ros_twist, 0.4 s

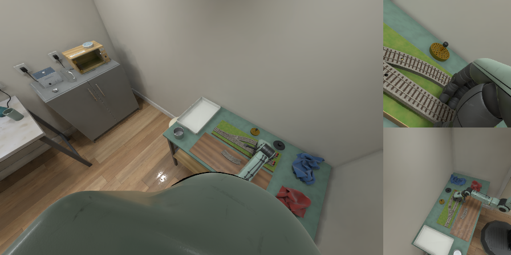R 665 -177 48, -1 -1 -100, 98 -20 0, 34, tips 20 29 149, 31 81 150, 8 81 150, -13 51 67. Base. Camera 94 33 946, 50 26 -82, 46 -89 0

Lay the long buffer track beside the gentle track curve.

twist: {linear: {x: 0.000, y: 0.001, z: -0.009}, angular: {x: 0.01, y: 0.01, z: 0.00}}
gripper: {position: 0.019}
thumb: {thumb_x: 0.000, thumb_y: 0.000, thumb_z: 0.000}
index: {index_x: 0.000, index_y: 0.000, index_z: 0.000}
middle: {middle_x: 0.000, middle_y: 0.000, middle_z: 0.000}
ring: {ring_x: 0.000, ring_y: 0.000, ring_z: 0.000}
cmd_vel: {linear: {x: 0.000, y: 0.000}, angular: {z: 0.000}}
